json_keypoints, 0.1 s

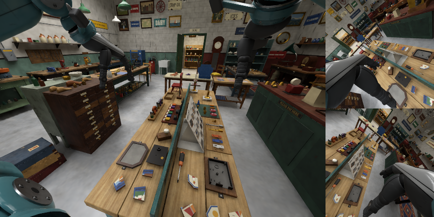R 483 45 589, 0 0 -100, 100 0 0, 96, tips 15 -12 123, 21 106 124, 4 106 125. L 349 387 563, 0 -5 -100, -100 -2 0, 96, tips 15 12 123, 21 -106 124, 4 -106 125. Base. Camera 107 49 663, 74 48 -47, 55 -84 0
{"right": {"points": [482.6, 45.0, 708.9, 424.6, 45.1, 588.9, 540.6, 45.0, 588.9], "thumb": [15.0, -12.0, 123.1], "index": [21.2, 105.6, 124.3], "middle": [4.0, 106.3, 125.3]}, "left": {"points": [349.3, 393.1, 683.1, 291.1, 385.6, 563.4, 407.1, 387.5, 563.0], "thumb": [15.1, 12.0, 123.1], "index": [21.2, -105.7, 124.2], "middle": [4.1, -106.2, 125.3]}, "base": [0.0, 0.0, 0.000]}

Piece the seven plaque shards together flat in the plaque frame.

{"right": {"points": [483.8, 45.8, 708.6, 425.7, 45.8, 588.6, 541.7, 45.8, 588.5]}, "left": {"points": [354.3, 416.0, 660.5, 295.5, 398.2, 542.2, 411.4, 402.1, 540.9]}, "base": [-0.1, -0.1, 0.000]}
